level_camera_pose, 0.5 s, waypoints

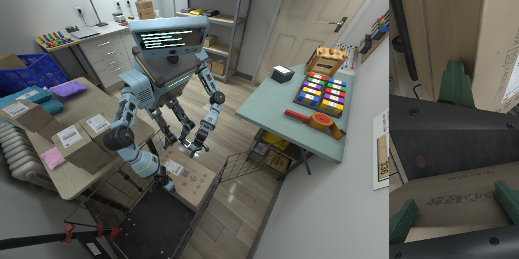R -186 968 268, 11 98 -17, -82 19 54, 104. L -43 956 512, -41 82 -40, -61 -57 -55, 0. Base. Camera 1490, -1 77 64, 100 2 0
R454742317511598483418519554104 L489739378459582460439443445000 B500500500

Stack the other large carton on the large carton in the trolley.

R454743317512598483418520554104 L489740378460582459439443445005
